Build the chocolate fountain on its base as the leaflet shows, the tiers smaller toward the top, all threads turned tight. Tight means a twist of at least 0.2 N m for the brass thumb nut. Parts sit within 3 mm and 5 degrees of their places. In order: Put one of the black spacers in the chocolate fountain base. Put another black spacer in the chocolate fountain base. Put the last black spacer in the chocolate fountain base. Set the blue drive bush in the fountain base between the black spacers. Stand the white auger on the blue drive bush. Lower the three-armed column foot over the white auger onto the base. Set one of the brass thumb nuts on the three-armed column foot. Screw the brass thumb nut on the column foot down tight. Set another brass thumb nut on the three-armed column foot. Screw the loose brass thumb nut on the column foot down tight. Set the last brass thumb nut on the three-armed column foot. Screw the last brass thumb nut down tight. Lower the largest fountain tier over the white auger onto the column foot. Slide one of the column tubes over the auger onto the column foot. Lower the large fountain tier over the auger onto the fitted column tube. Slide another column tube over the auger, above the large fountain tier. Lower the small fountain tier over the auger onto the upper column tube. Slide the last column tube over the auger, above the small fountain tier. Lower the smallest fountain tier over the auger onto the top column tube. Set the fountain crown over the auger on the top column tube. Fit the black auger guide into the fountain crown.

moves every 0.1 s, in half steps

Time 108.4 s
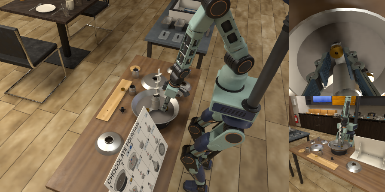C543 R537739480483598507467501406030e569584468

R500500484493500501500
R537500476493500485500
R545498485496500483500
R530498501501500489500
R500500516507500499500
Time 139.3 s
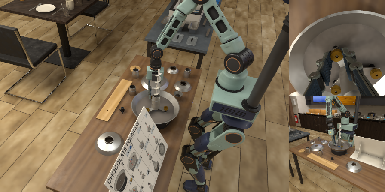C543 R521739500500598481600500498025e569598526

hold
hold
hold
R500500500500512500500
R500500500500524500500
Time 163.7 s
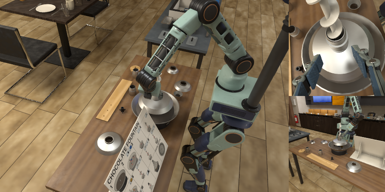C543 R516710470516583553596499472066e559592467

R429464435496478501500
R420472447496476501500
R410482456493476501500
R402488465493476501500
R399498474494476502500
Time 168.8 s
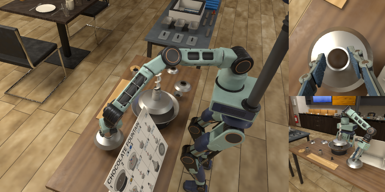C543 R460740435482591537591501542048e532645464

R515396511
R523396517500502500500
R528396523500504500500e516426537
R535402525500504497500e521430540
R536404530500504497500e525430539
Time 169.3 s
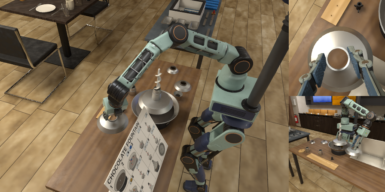C543 R467713440483591537591501541048e536624474

R541404533502504499500e531428539
R545406535502504499500
R547410536502504499500
R548412538502504499500
R549414539500504497500
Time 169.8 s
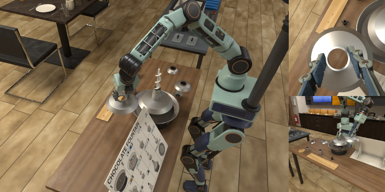C543 R478690449484591538592501538048e547603484

R552416542500506497500e555442540
R556420544e561444540
R559424547502504499500e567442535
R563426549500504500500e576442530
R565430552500504500500
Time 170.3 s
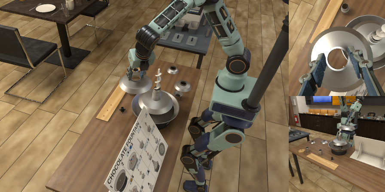C543 R496666463485591538594501535048e566586495

R568438555502504499500
R571444555500506497500e594452517
R570458554e591460514
R565472552e592466500
R559484547502504499500
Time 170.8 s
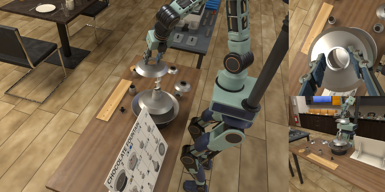C543 R515655477486591538595501532048e593573498

R555504543e576478485
R548522538e551490507
R531528527e524498516
R513524512e505500509
R504514502
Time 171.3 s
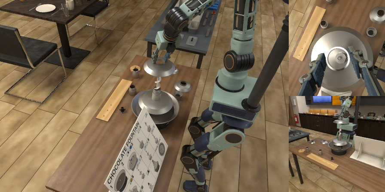C543 R524661484487591539595500531048e606570498

hold
hold
hold
R499514498
R499532498
R499544498
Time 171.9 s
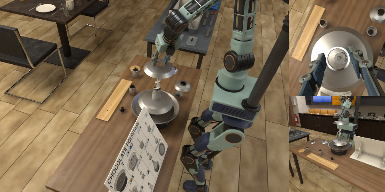C543 R524664484487591539595500531048e604570497

R499548498
R499554498
R500560500
R500572500
R500582500
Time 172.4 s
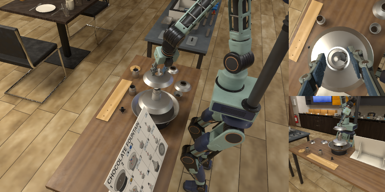C543 R524679484487591539595500531048e595573499

R500586500
R502582499e436532523
R502564499
R499542498
R502524499
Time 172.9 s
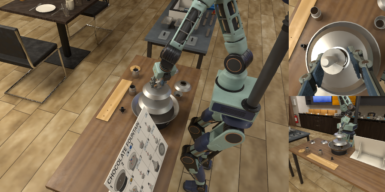C543 R523700484487591539595500531048e580580504

R502518499
R500518500
R500520500
R500522500
R502522499
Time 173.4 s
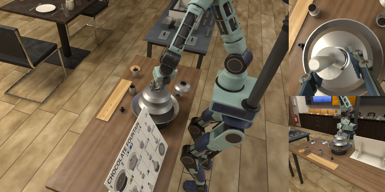C543 R524706484487591539595500531048e575583504

R500514497
R500504500
hold
hold
R500500500500500500520
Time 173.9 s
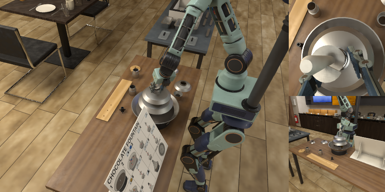C543 R524708484487591539595500531048e574584505

hold
hold
hold
R502500499
R507492484
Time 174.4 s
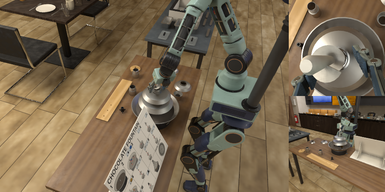C543 R524708483487591539595500531069e574584504

R509480464
R499472440
R483470425500502500500e472512474
R455478426502504499500e447528475
R427488439503504500500e433542473
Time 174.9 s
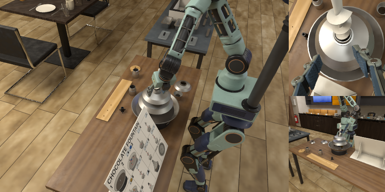C543 R520702468488591539596500529069e568586498

R406504467
R400516496503504500500
R403528525503504503500
R414536547503502503500
R427538568503502503500e470540526
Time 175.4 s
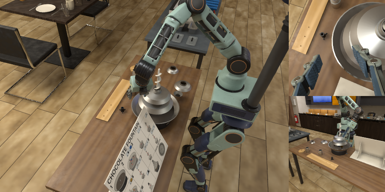C543 R497706467490590542597499526069e552599495

R441542582503504503500e480536535
R457544592503504503500e490526538
R473542597503502503500e497520542
R484542601503502503500
R492544599503504503500
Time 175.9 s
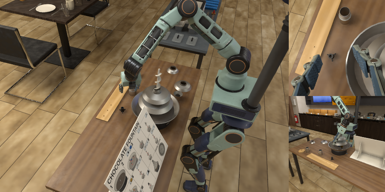C543 R484718493490589545598499522069e549607506

R501544599504504502500
R508542598504504502500e508514543
R515544598504504502500e511516546
R517544591501504502500
R518540577501502502500
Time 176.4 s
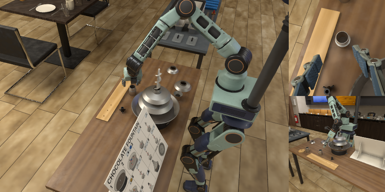C543 R487731520491587548598500518069e551612517

R516538562
R511532541
R505524522
R502512509
hold
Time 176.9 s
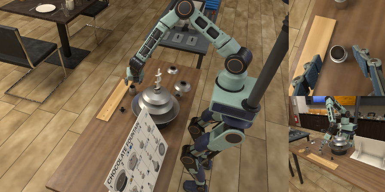C543 R490738530491587548598500518069e551614521

hold
hold
R500522503502502499500
R498544507e481536506
R498556510
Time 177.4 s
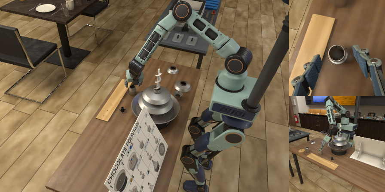C543 R490745531492587549599499517069e549618522

R498556513
R498556510
R498554510
R498546510
R498532507
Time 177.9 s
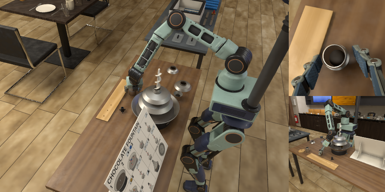C543 R489759534492587549599499517069e544629522

R500518503e498514507
hold
hold
hold
R500498500500500500460
R500500500500500500460
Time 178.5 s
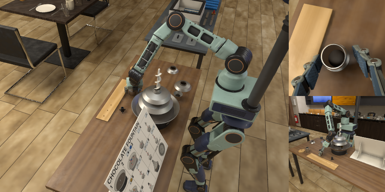C543 R489760534492587549599499517068e544631523

R500500500500500500460
R500500500500500500460
R500500500500500500460
R500500500500500500490
R500496500500500500490
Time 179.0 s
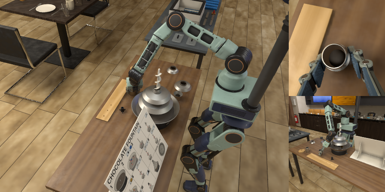C543 R489760534492587549599499517049e544631523

R500478500500500500490
R503456497
R508430488500504500500
R512408480500510500500e528436492
R518398472500518500500e529436488
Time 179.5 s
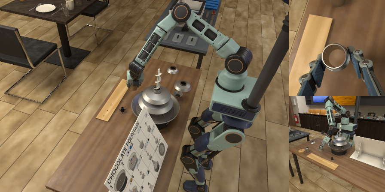C543 R491746532493587549599500514049e548620522

R521396469500524500500e528440484
R522398468502528499500e526444478
R525398465500528497500e525448476
R524398461500530497500
R527400461500530500500
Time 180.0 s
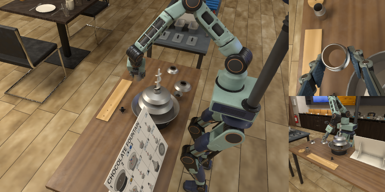C543 R498715522507587549599500486049e557604516

R527402458500528500500
R529402457500528497500
R529402454500530497500e523466475
R531404453500530500500e523468478
R532406451500530500500
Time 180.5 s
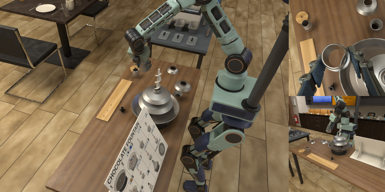C543 R506688510519587545592500460049e565592509

R534408447500528497500
R536410443500528497500
R539414441502530499500
R543422437500528500500
R543434434499524498500
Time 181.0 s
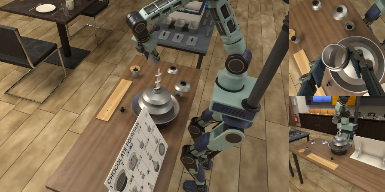C543 R516666493530587539579500438049e572583500

R540458437500518497500
R534486445500510497500
R523510465499504498500
R511520485e495504504
R502516496500502500500
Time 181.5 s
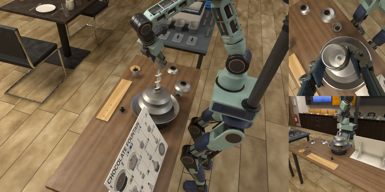C543 R523664483534587537574499433049e574581496

R500506500
hold
hold
R501514502
R501530502
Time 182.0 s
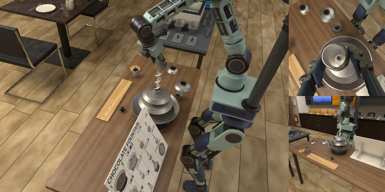C543 R523667483534587537574499433049e574582497

R500542500
R500548500
R500552500
R500554500
R500566500
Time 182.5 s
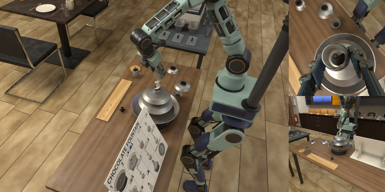C543 R523682483534587537574499433049e569585498

R500578500e466528513
R500578500
R499570498
R499550498
R500530500
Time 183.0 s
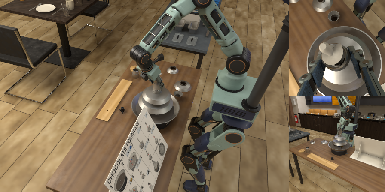C543 R523700483534586537574499433049e560592500

R500518500
R500516500
R500516500
R500516500
R500510500
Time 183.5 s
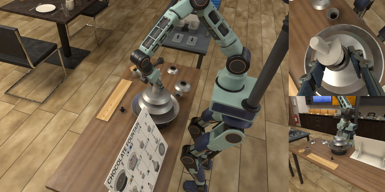C543 R523704483534587537574499433049e558594500

hold
hold
R500502500500500500517
hold
hold
hold
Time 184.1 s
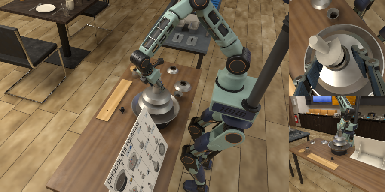C543 R523705483534587537574499433066e558595500

hold
hold
R496490495
R490474488
R480452480
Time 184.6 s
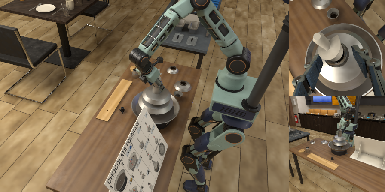C543 R521700482534587537574499433067e558594499

R475430474
R474414472e512486487
R476404475500500500500e514486488
R485402489
R495404504
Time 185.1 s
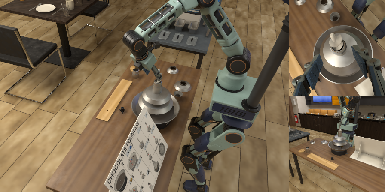C543 R515676476534587536574499433067e562590495

R513418528
R531442552
R547470570
R555496579
R559516584e570468517
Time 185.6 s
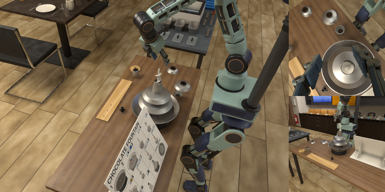C543 R527666493533587536574500433067e579579498

R560528583e564474514
R559536578
R555542574
R555548574
R553552571
